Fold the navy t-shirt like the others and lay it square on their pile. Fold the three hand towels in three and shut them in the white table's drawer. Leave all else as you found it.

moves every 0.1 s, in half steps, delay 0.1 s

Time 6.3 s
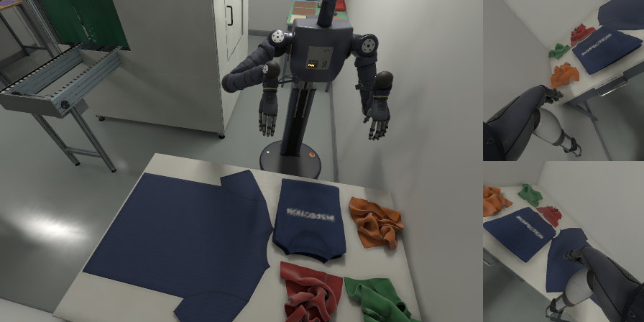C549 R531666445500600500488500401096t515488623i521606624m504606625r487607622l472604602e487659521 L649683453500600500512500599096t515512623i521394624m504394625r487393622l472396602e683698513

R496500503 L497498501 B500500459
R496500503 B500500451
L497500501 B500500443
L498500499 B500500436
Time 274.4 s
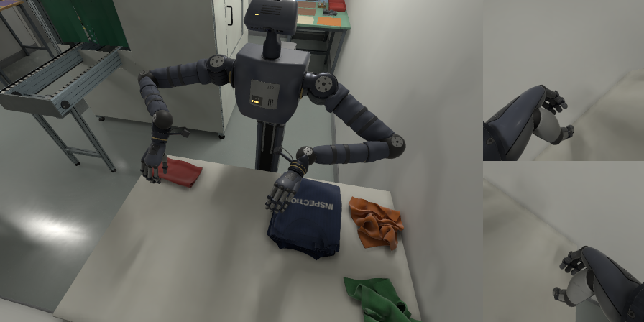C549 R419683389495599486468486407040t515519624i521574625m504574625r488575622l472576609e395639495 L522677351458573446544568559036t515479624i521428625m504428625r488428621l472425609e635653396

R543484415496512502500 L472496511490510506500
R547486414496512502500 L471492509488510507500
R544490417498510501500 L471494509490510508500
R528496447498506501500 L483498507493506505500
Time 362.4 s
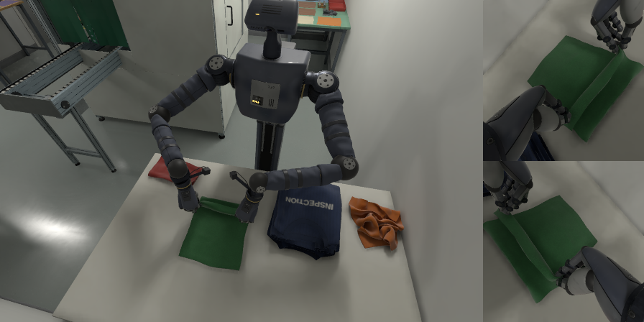C549 R450721380509592538512537408000t515539625i523552626m504552626r488547621l472549609e410659457 L500721368509592538555464575000t514457625i521452625m504446627r487453622l473451609e590661379

R496522478 L497520482504500499500
R497522480504500499500 L495522482504500499500
R496522484504500500500 L496522484504500499500
R497520486504500500500 L498520488504500499500
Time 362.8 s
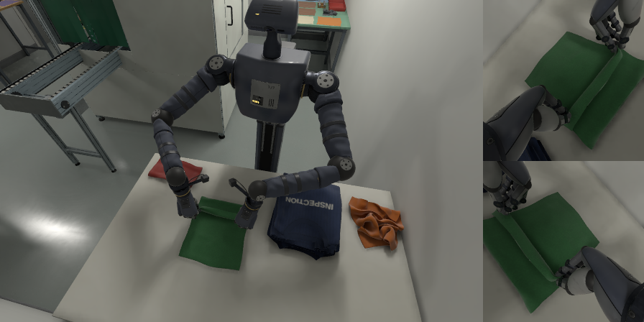C549 R449725376510591541512539409000t515539625i523552626m504552626r488547621l472549609e413661453 L499725364510591541555460574000t514457625i521452625m504446627r487453622l473451609e587663379

R497514493 L498512494
hold
hold
hold
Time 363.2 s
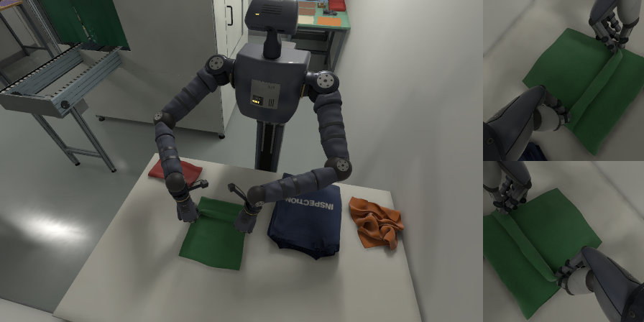C549 R449728374510590543512541410000t515539625i523552626m504552626r488547621l472549609e416662450 L499728363511590543554459573000t514457625i521452625m504446627r487453622l473451609e585664380

hold
Rt505536482l500501500 Lt505466482i497518491m501512493r500499500
Rt503524489i497489495m500498497r499507501l498506501 Lt504478489i499508496m501505495r499493501l498494501
R500500500t501500498i499509501m500511500r499516502l497517501 Lt502503498i500488502m500491498r499480502l498483501
Rt501481500i499519500m500516500r499527502l499522501 Lt501521500i500479501m501486499r499473501l499476500
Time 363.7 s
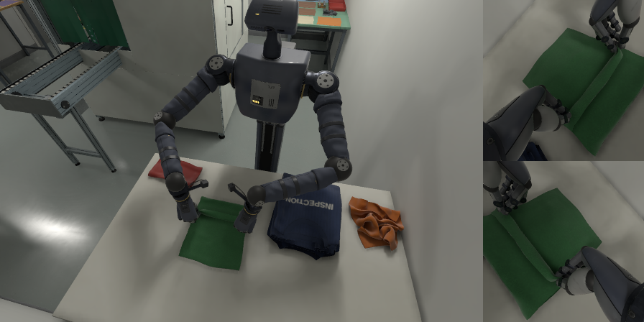C549 R449728374510590542512541410000t514539625i522552626m504552626r488548622l472550610e416662450 L499728363511590542554459573000t514456624i522451625m503444627r487451622l472450609e585664380

Rt501478500i500519500m500520500r501519500l502520499 Lt501523501i499478500m500487499r500480500l501483500
Ri500516499r501508498 Lt500521501i499484499m500487500r501491498l501491499
Rt500493500i500507499m500507500r501504498l502506499 Lt500509500m500493500r501497498l501495499
Rt500499500i500502499r500503499 Lr501499499l501496499
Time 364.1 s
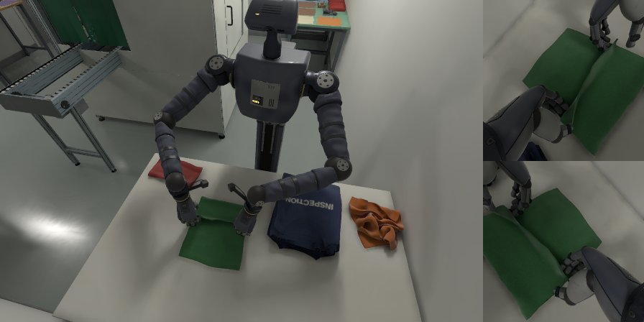C549 R449728374510590543512541410038t515520625i521573626m504573625r488572622l472574610e416662450 L499728363511590542554459573034t515477625i522428626m504429625r486426623l472427610e585664380

Rl500501500
hold
hold
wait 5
R503500507490500502500 L500500504489500504500
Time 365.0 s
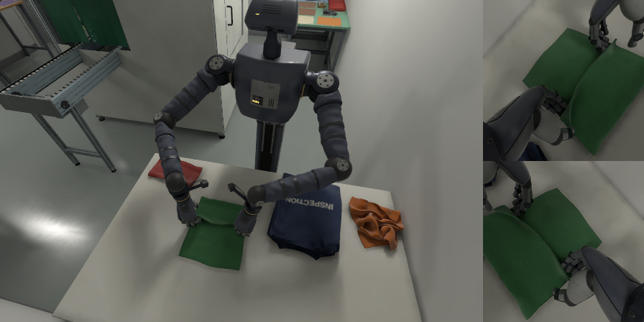C549 R449728374510590543512541410041t515519625i521575625m504575625r488575621l473577609e416662450 L499728363511590542554459573040t515481624i521426625m504425625r487425622l473423609e585664380

R505500513478500504500 L501500508479500506500
R507500519472500506500 L502500510472500506500
R506500517472500506500 L501498508472500506500
R506502511472500506500 L500500506473500508500
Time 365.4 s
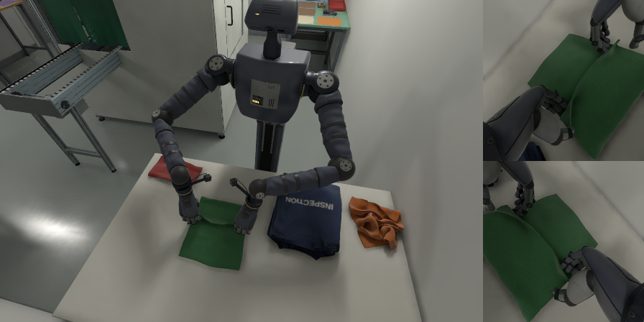C549 R450728376507596528511527404041t515519625i521575625m504575625r488575621l473577609e412663457 L499728364507596528556473579040t515481624i521426625m504425625r487425622l473423609e588664380

R505502507472500506500 L500502506473500508500
R506502504471500507500 L500504504471500507500e513508506
R505502502469500508500 L499502503469500508500
R504502499469500508500 L498502501469500508500
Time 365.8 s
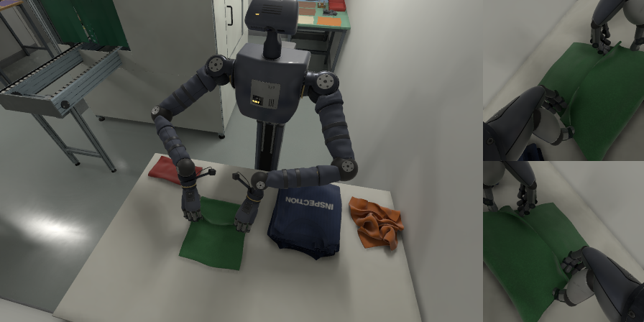C549 R450729376502600507510507401041t515519625i521575625m504575625r488575621l473577609e409665466 L498729364502600507557493582040t515481624i521426625m504425625r487425622l473423609e592666382

R501502497471500507500e498514529 L499504498471500507500
R501502491481500505500 L497502493481500505500
R499502485 L495500487
R496500478 L493500477
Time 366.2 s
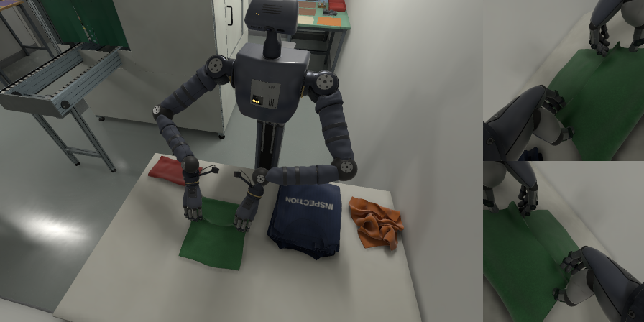C549 R451729374497599490510490401041t515519625i521575625m504575625r488575621l473577609e408668471 L498729362497599490557510582040t515481624i521426625m504425625r487425622l473423609e594670384

R494500472 L492500473
R494500468 L491500469
R493500464 L490500468
R492500462 L490500463
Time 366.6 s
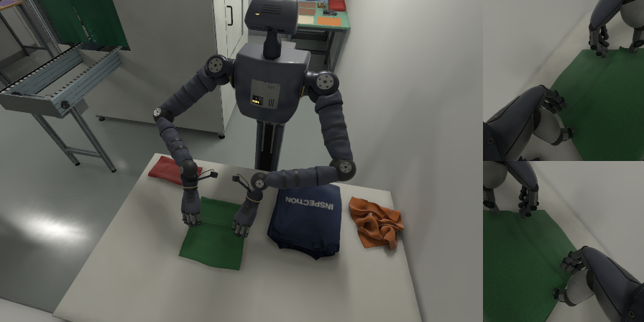C549 R449730368497599490510491401041t515519625i521575625m504575625r488575621l473577609e410668467 L496729356497599490557510582040t515481624i521426625m504425625r487425622l473423609e592669383

R489498459 L491500459e484488491
R490498457 L489498455e483486489
R489500455 L487498456e480490493
R489498453502504499500 L489496453502496499500e478490493
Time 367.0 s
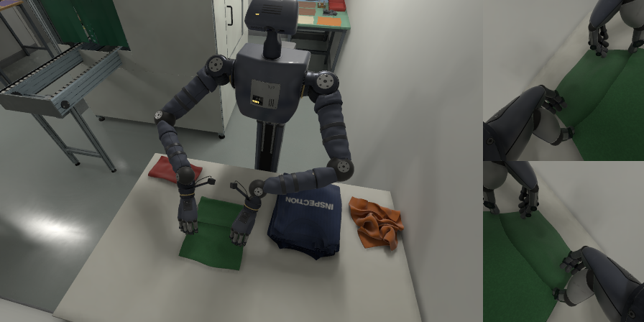C549 R447729359498599490510491401041t515519625i521575625m504575625r488575621l473577609e412668461 L494729347497600490557509582040t515481624i521426625m504425625r487425622l473423609e589667381

R486494447504508499500 L488494447504492500500e471488492
R485490439506510498500 L486492441506490500500e465486492
R483488434506510498500 L485488433506490500500e460484492
R482486430506510498500 L486486428506490500500e454482492
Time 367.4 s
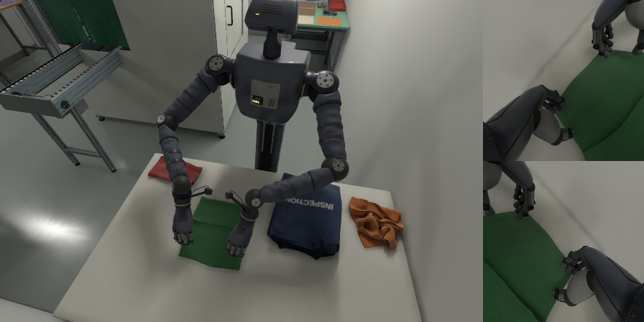C549 R444728348499600494505494400041t515519625i521575625m504575625r488575621l473577609e417666451 L491728336498600494552506585040t515481624i521426625m504425625r487425622l473423609e582664380

R481486432504510499500 L486486430504490499500e453482494
R487490456502506499500 L490490457502494499500
L496494484
hold
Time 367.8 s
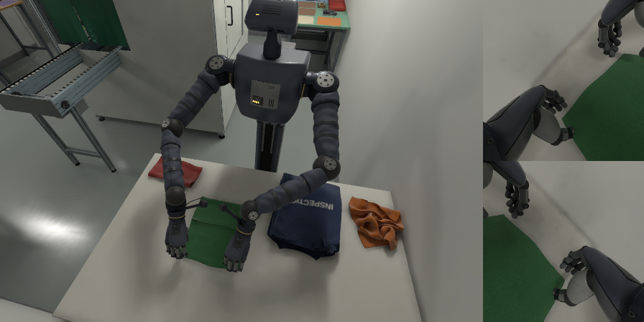C549 R441726336500600497500497400041t515519625i521575625m504575625r488575621l473577609e426663440 L488726324499600497548503588040t515481624i521426625m504425625r487425622l473423609e574661379

hold
hold
hold
L502504499
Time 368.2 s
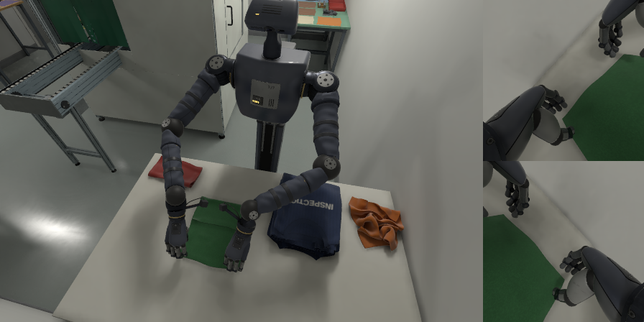C549 R441726337499600497500497400041t515519625i521575625m504575625r488575621l473577609e426663440 L488726324499600497547503588040t515481624i521426625m504425625r487425622l473423609e574661379

hold
hold
L500500500
hold
hold
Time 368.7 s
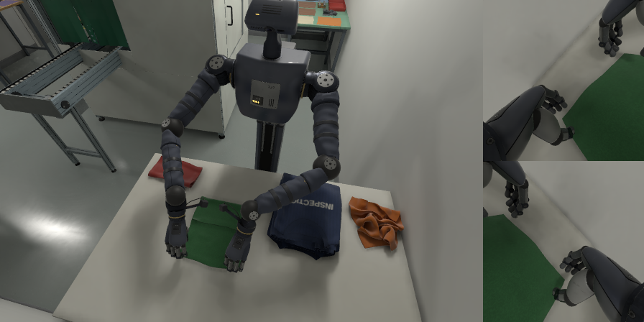C549 R441726337499600497500497400041t515519625i521575625m504575625r488575621l473577609e426663440 L489726324499600497547503588040t515481624i521426625m504425625r487425622l473423609e574661379

R497512499t500503500i500499500m500499500r500496500l500497500 L502512499t500497500i500501500r500504500l500503500
R496524500502500499500t501512498i500495499m500497499 L505524496502500499500t500489498i500505499m500502499
R496528500t500503500i500499500m500499500 L505528496t500497500i500501500m500501500l500503500
R497522497502500499500t501510498i500494499m500496499 L503522497503500501500t501490498i500505499m500503499
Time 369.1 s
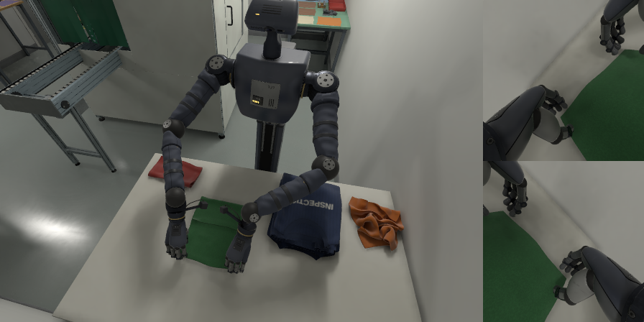C549 R440729337500600498500498400032t515525624i521572625m504573625r488572621l472574609e427664439 L489729324499600498547502588032t515475624i521429625m504426625r487428622l473426609e573662379

R497518499502500499500t500497501i500499501m500498501 L502518499t500503501i500500501m500502501
R500512500t500503500i500498500m500499500 L502514499t500497500i500502500m500501500
R501508502t499495501i500501500 L501510502t499505501i500499501m500501501
R500506500i500501500 L501506502
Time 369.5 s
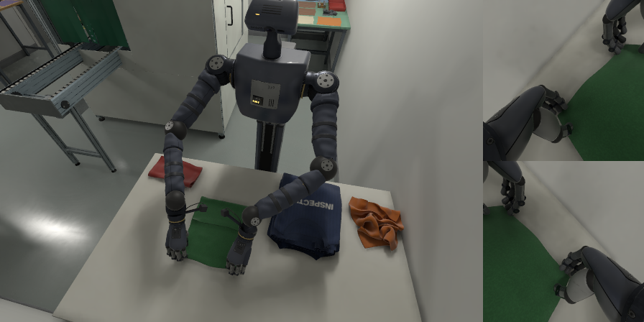C549 R440733336500600499500499400028t515527624i521570625m504571625r488571621l472574609e429665438 L490733323499600499548502588029t515473624i521430625m504428625r487429622l473427609e572664380

L500504500t500505500i500499500
Rt500497500 Lt500504501
Lt500504501
Rt500497500 Lt500504501
Rt500502500i500496500m500497500r500496500l500496500 Lt500498500i500503500m500504500r500504500l500505500
R501502502t500503500m500496500 L501502502t500496500i500504500m500505500r500505500
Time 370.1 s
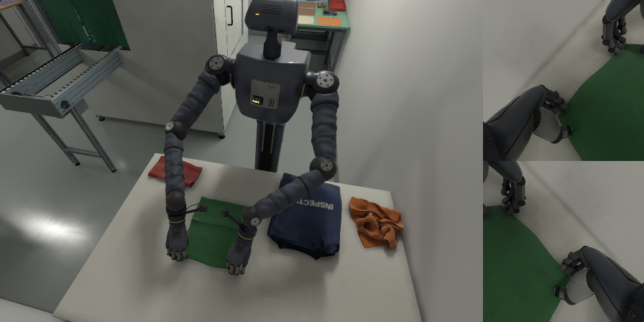C549 R440733336500600498499498400031t515524624i521571625m504571625r488571621l472574609e429666438 L489733323499600498548502588031t515476624i521430625m504430625r487429622l473427609e572664380

Ri500495500m500496500r500496500l500495500 L503502503t500496500i500504500m500505500r500505500l500505500
R500502504t500503500i500495500m500496500r500496500l500495500 L503504503t500496500i500504500m500505500r500505500l500505500
Rt500503500i500495500m500496500r500496500l500495500 L503504503t500496500i500504500m500505500r500505500l500505500
R500502504t500503500i500495500m500496500r500496500l500494500 Lt500496500i500504500m500505500r500505500l500505500
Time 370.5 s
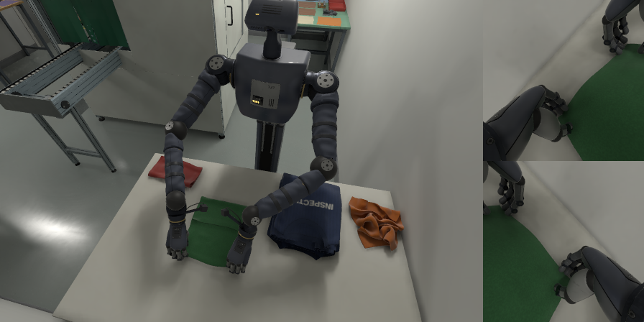C549 R440733337500600498500498400024t515527624i521565625m504566625r488566621l472568609e429666438 L490733324499600498547502588022t515472624i521434625m504435625r487435622l472433609e572664380

Rt500503500i500495500m500496500r500496500l500494500 L503504503t500496500i500505500m500505500r500505500l500505500
R499502503t500503500i500495500m500496500r500496500l500494500 Lt500495500i500505500m500506500r500505500l500505500
R499502503t500503500i500494499m500496500r500496500l500494500 L503504503t500495500i500505500m500506500r500505500l500505500
R500502504t500504500i500494499m500495500r500496500l500494500 Lt500495500i500505500m500506499r500505500l500505500
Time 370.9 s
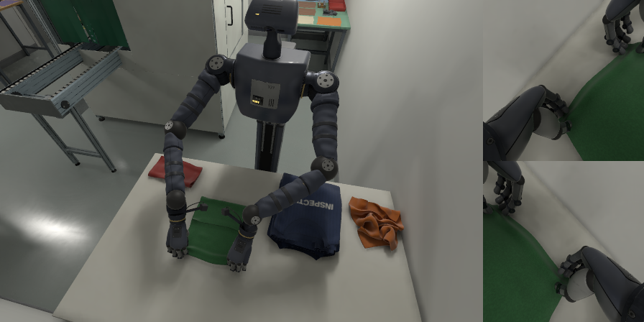C549 R440733338500600498500498400015t515530624i521560626m504562625r488561621l472560610e428666439 L490733325499600498548502588013t515468624i521440625m504440626r487441622l472440609e573664380

R500502504t500504500i500495500m500495500r500496500l500494500 L503504503t500495500i500506500m500507499r500505500l500505500
Rt500504500i500496500m500495500r500496500l500494500 Lt500495500i500506500m500506499r500505500l500505500
R501502502t500504500i500495500m500495500r500496500l501494500 L503504503t500494500i500507500m500506500r500505500l500505500
R500502504t500504500i500494499m500495500r500495500 Lt500493499i500508498m500506499r500505500l501505500
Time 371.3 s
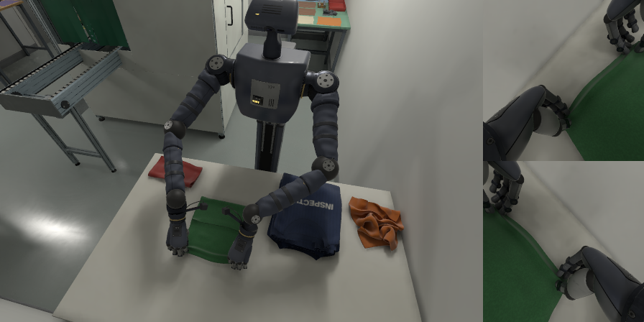C549 R440733338500600498499498400006t515534624i521554626m504556625r488556621l472553610e427666440 L490733325499600498548502588003t515464625i521444626m504447626r487448622l472446609e574665380

Rt500505500i500493499m500495500r500495500 L503506503t500495499m500504499
R500504504t500506499m500494499r500495500 L503506503t501483494i499511496m501505497
Rt500502499i499498499m500493499r500496500 Lt503471487i498517493m501508495
R499504503t501516495i498490496m500495497r500497500 L503506501t504463481i497522490m501511494
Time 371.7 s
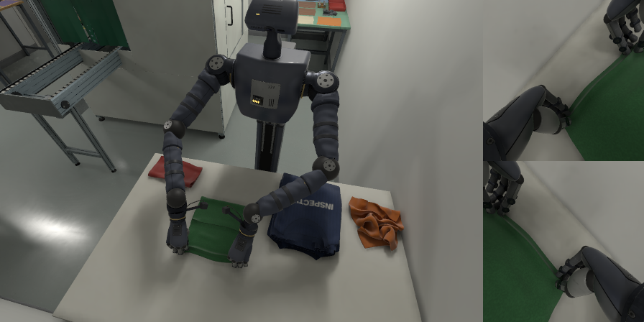C549 R440733339500600498500498400002t515535625i522552626m504552627r488550622l473549610e427666441 L491733326498600498547502588000t516462625i522447626m504449626r487453622l473451609e574665380

Rt503529488i497484493m500493495 Li495521490
Rt504538482i497479490m501491493 Li494520491
Rm501489494 Li496522490
hold
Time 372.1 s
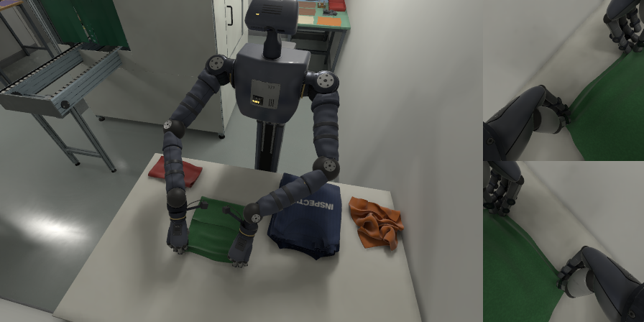C549 R441733339500600498500498400001t513537625i518552626m504552626r488547622l473549610e426666441 L490733326498600498548502588000t516459625i522446627m504452625r487453622l473451609e575665380

hold
R500500500 L502500499
R501496502500500500500 L503496501499500498500i497523490
R501490502498500501500 L503490501
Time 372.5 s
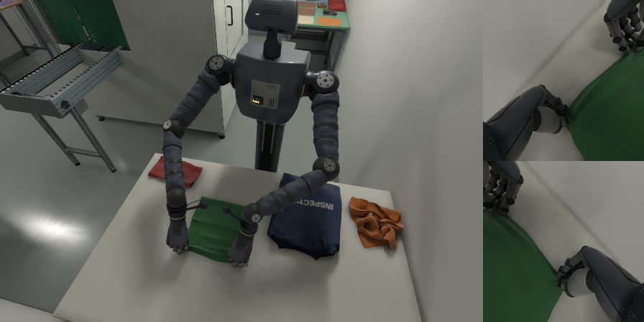C549 R440733339500600498500498400000t515537625i522552626m502553626r488547622l473549610e426666441 L491733326498600498548502588000t516459625i522446627m504452625r487453622l473451609e575665380

R500486504 L501484502497500499500
R500482504498500501500 L501480504
R500480504498500501500e487488505 L502480506498500501500
R503478507496500501500e482488509 L503480507496500501500
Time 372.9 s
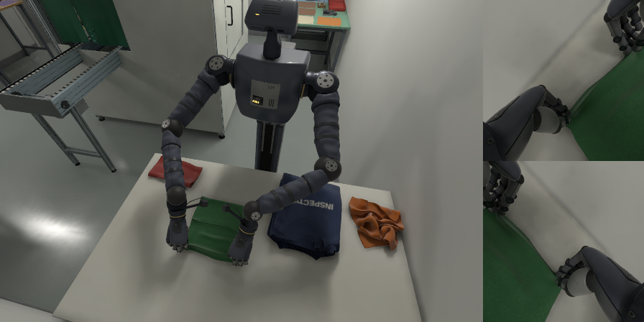C549 R440730340500600497499497400000t516539624i523552626m503549625r488547622l473549610e424666442 L491730327499600497548503588000t515459625i521446627m504452625r487453622l473451609e576664380

R504476511494500502500 L502478512494500502500e517490494
R505472518494500502500 L505474518494500502500
R505470524494500502500 L506470521494500500500
R505472526494500502500 L507472525494500500500
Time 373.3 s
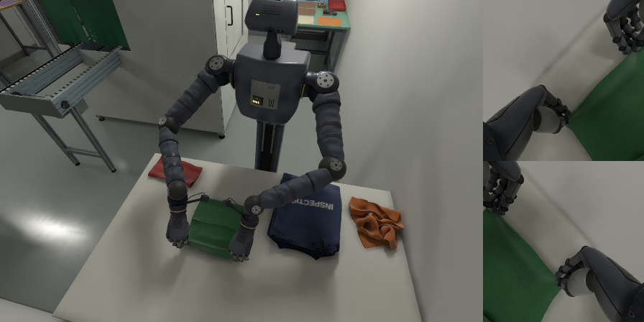C549 R441725342498600494499494400000t516539624i523552626m503549625r488547622l473549610e420664446 L491725329498600494547507588000t515459625i521446627m504452625r487453622l473451609e580662379

R506474528494500500500 L506474528494500500500
R508476531492500501500 L509476531493500503500
R508478533490500502500 L508478533491500504500
R509478535488500502500i496478490 L510480537488500502500
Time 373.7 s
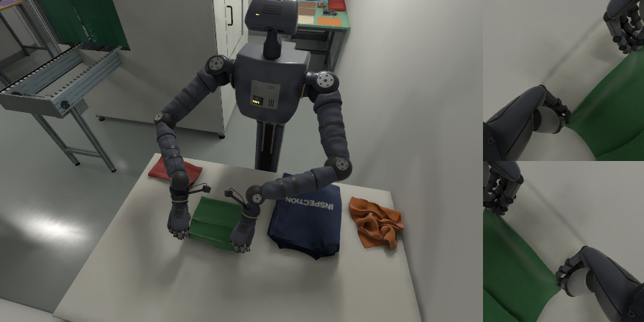C549 R442719348497599488499488401000t516539624i523553626m503549625r488547622l473549610e415664452 L493719335497599488547512587000t515459624i521446627m504452625r487453622l473451609e585662379

R509480540489500504500 L509480540488500502500
R510482543489500504500 L510482543488500502500
R510484543490498502500 L509482541490500502500e519502504
R508490527494498500500 L508490527494500500500e511498502
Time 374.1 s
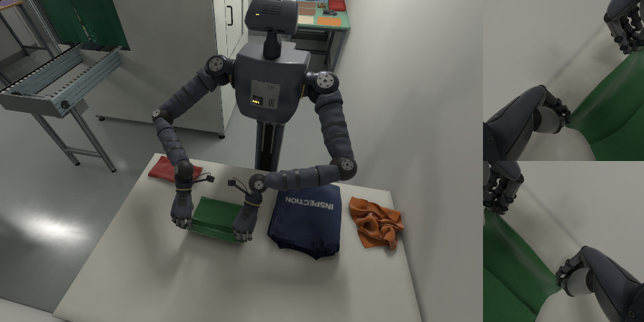C549 R444715356494598480500480402000t516539624i522552626m503549625r488547622l473549610e410665461 L495715343494598480547521586000t515459624i521446627m504452625r487453622l473451609e590663380

R504496509 Le504498500
R500500500500500500500 L501502502500500500500
R499502498 L499502498
hold
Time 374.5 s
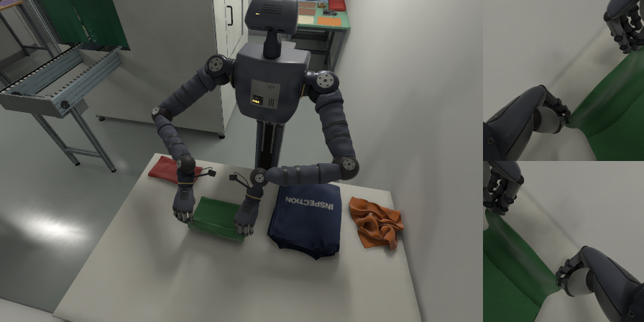C549 R445714359494597477500477403000t516539624i522553626m503549625r488547622l473549610e409665465 L496714346494597477547524585000t515459624i521446627m504452625r487453622l473451609e591663380

hold
hold
hold
R501500502 L501500502
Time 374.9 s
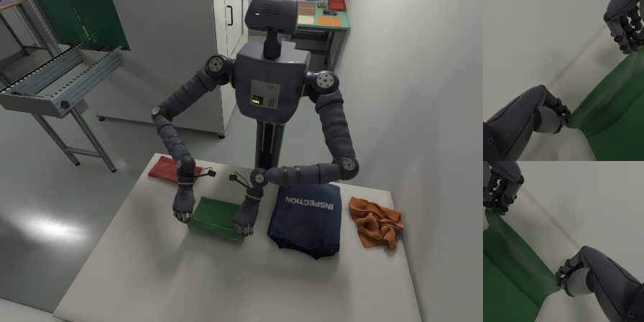C549 R445714359494597477500477403000t516539624i522553626m503549625r488547622l473549610e409665465 L496714346494597477547524585000t515459624i521446627m504452625r487453622l473451609e591663380

R505502518496500501500 L505502518496500501500
R506502534493500503500 L508502533492500501500
R509504541490500502500 L511504541490500502500
R509506541490500502500t504533483 L511506541490500502500
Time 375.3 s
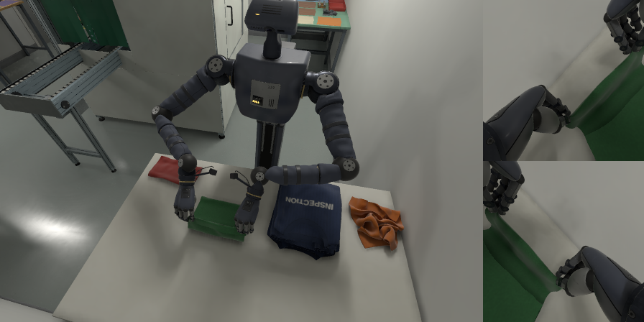C549 R446714362493596474501474403000t516539624i522553626m503549625r488547622l473549610e408667468 L496714349493596474547526585000t515459624i521446627m504452625r487453622l473451609e592665381

R510510539493500503500 L510510539492500501500e509512507
R509510535493500503500 L509512535493500503500e507512508
R510510532490500502500 L508512531491500504500m501509495e506516511
R508512531490500502500 L508512533492500501500t504466482e504518511
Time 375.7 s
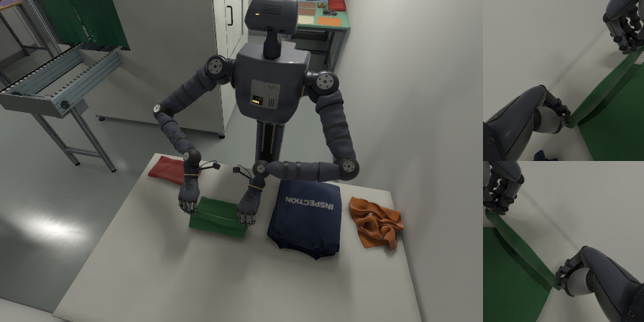C549 R448716370492594468501468405000t516539624i523553626m503549625r488547622l473549610e407670476 L498716357491594468546533582000t515459624i521446627m504452625r487453622l473451609e594668383

R508514531493500503500 L508512531494500500500e504516509
R507516529 L507514529494500502500e502516510
R506518528496500501500 L508518527494500502500
R505520526496500500500e500506523 L507520525496500500500i498524489
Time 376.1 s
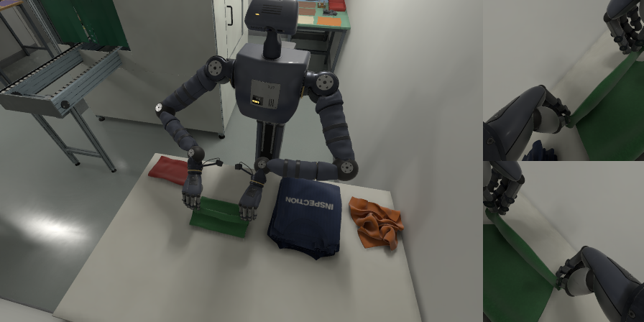C549 R450718377490592463502463407000t516540624i523553626m503549625r488547622l473549610e408672483 L500718363490592463546538581000t515459624i521446627m503452625r487453622l473451609e595672385

R507522525496500501500e502508523 L505524526496500500500
R507524523496500501500e506512521 L505526526496500501500
R506528521494500502500e509514524 L507526523496500501500
R503528520 L507526519496500500500
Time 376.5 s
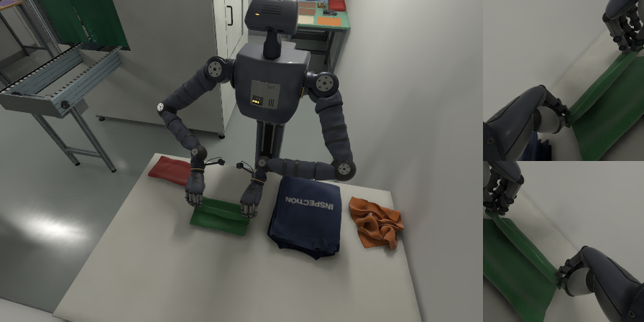C549 R451723382490591460502460408000t516540624i523553626m503549625r488547622l473549610e408675488 L501723369489591460545541579000t515459624i521446627m503452625r487453622l473451609e596675388

R503518514498500501500 L504516511
L501508504498500501500
hold
hold
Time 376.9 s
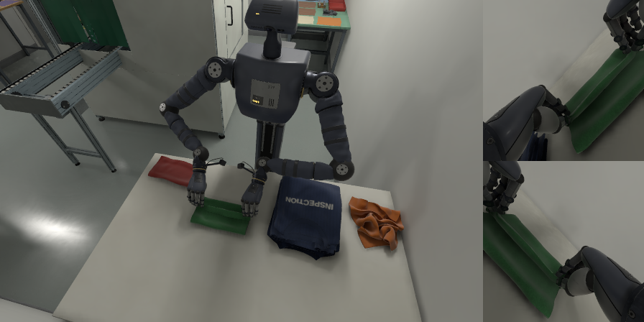C549 R452727385489590458502458409000t516540624i523553626m503549625r488547622l473549610e410676491 L502726371489590457545543578000t515459624i521446627m503452625r487453622l473451609e596678390

hold
hold
L501498502
hold
L500498500
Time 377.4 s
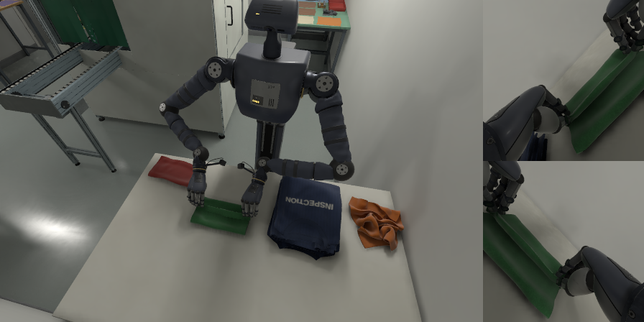C549 R452727384489590458502458409000t516540624i523553626m503549625r488547622l473549610e410676491 L502726371489590457545543578000t515459624i521446627m503452625r487453622l473451609e596678390

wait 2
Rt503529486i497481492m502494497r500502500l499502500 Lt504470485i498520491m501506496r500498500l499498500
Rt501511494i498495497m501506499r500507500l496511501 Lt502489494i500506496m501494499r500493500l497491501
Rt500489500i499512500m501515501r499518501l498519501 Lt500512500i499489500m500483502r499483501l498481501
Rt500480501i501517499m501520501r500519501l500519500 Lt498521501i498488499m500479502r500481500l500480500
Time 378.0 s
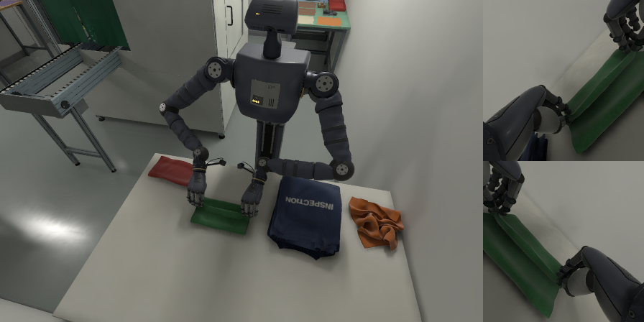C549 R452727384489590458502458409000t515541623i521555627m503553624r488552621l470555610e410676491 L502726371489590457545543578000t517458623i523444627m503448624r487448622l471445610e596678390

Rt500478501i500518498m501518500r500513500 Lt499523501i498483499m501483500l502485499
Rt500489501i500510499m500509500r500509499l501507499 Lt499512500i499490499m501491499r501491499l502492499
Ri500503500r500506499l501505499 Lt500503500r500495500
Rt500501500r500504500 Lm500499500
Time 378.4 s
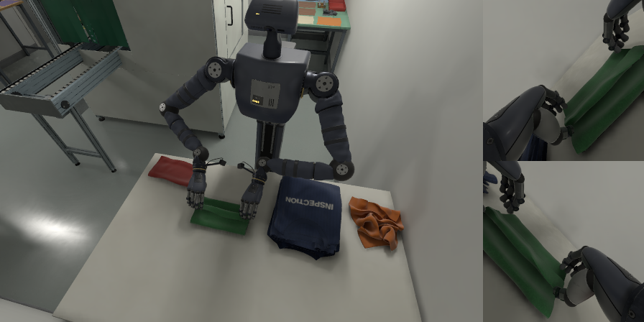C549 R452727384489590458502458409037t515521624i521573625m504572625r487570622l472572610e410676491 L502726371489590457545543578036t515479624i521428625m504428625r488430621l472427609e596678390

Rt500501500i500499500
Lr500499500
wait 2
R498498490510498498500 L497498493511502496500
R495496482522496496500 L494496485523504493500
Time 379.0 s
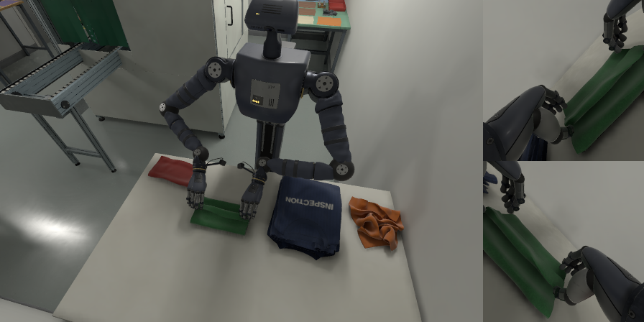C549 R452727384489590459502459409035t515522624i521572625m504572626r487573622l472575609e410676491 L502726371489590458546542579036t515479625i521428625m504428625r487428622l473426609e596678390

R497496480528496494500 L494496479527504492500
R498498484529496493500 L495498482527504492500
R499496485528496494500 L495496487527504492500
R500496489528496494500 L495498491527504492500e494472479
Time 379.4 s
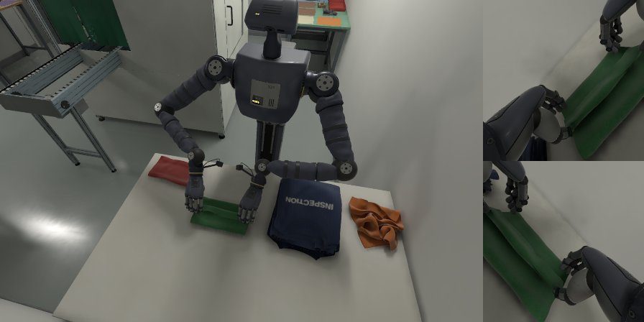C549 R451726381494597477504477403035t515522624i521572625m504572626r487573622l472575609e407671482 L501726368494597477550523584036t515479625i521428625m504428625r487428622l473426609e596673387

R502500493528496494500 L493500494527504492500
R502504493526498495500 L493504494526502495500
R502508493523498493500 L496506495526502495500
R504510494525498493500 L497510497526502495500
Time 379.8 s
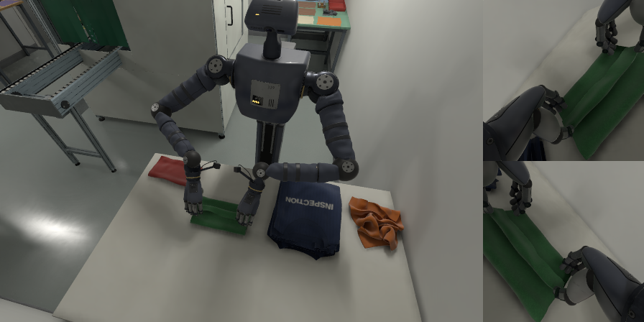C549 R452727380499600496505496400035t515522624i521572625m504572626r487573622l472575609e406666474 L500727368499600496552504585036t515479625i521428625m504428625r487428622l473426609e594668383

R502508495526498495500 L497508497523502493500
R502506495522498496500 L497506497521502494500
R501504502514500497500e502488482 L501504502514500497500
R504500511 L502500510
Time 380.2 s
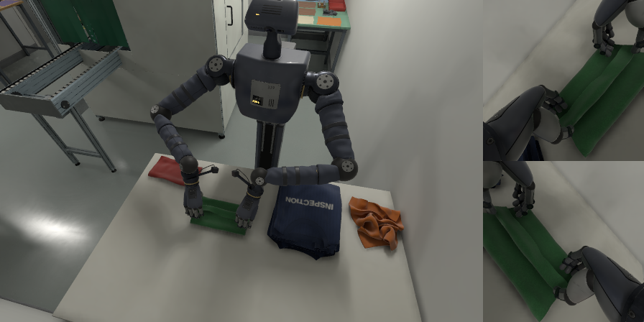C549 R452729380503599513507512401035t515522624i521572625m504572626r487573622l472575609e408664467 L499728368503599513553488584036t515479625i521428625m504428625r487428622l473426609e592667382

R504498522 L506498521
R507500529 L507498529500500500500
R508500533 L509500535
R509498535 L509500535
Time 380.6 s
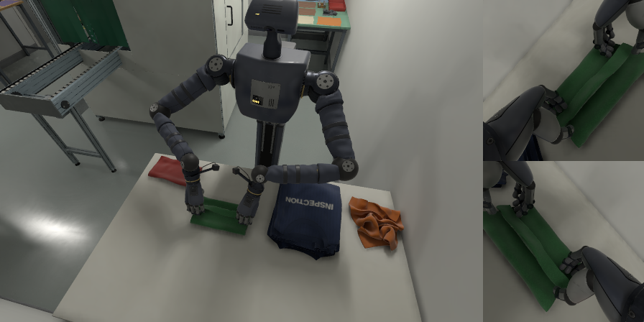C549 R453729385503599514506513401035t515522624i521572625m504572626r487573622l472575609e407663468 L500728372503599514553487584036t515479625i521428625m504428625r487428622l473426609e593667382

R509498535 L511500534e507502502
R509498535 L509500535e507500502
R508498533 L508498533
R508498533 L508498533
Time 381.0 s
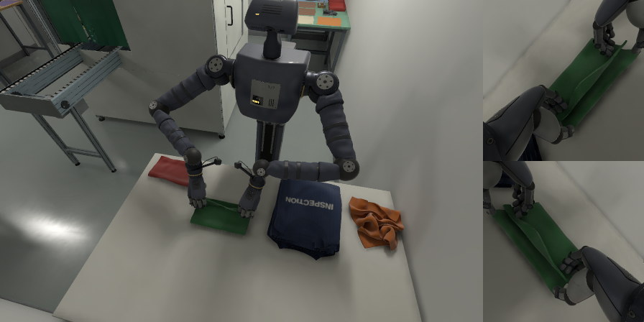C549 R455728392503599513506513401035t515522624i521572625m504572626r487573622l472575609e405663473 L502728380503599514553487584036t515479625i521428625m504428625r487428622l473426609e595668383

R508498533 L508498533
R508496531 L508496533
R508494531 L508494531
R510492532 L508492531
